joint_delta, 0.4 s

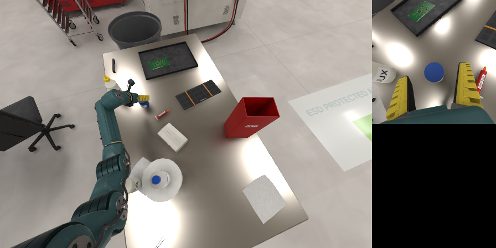R joints -94 15 24 56 -23 -62 39, 98 588 128, 31 56 -77, 87 -49 0, 92. Torso joints 479. Base. Camera 219 56 763, 13 38 -92, 94 -33 0

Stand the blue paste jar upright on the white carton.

R500531463454487548525501 B500500500
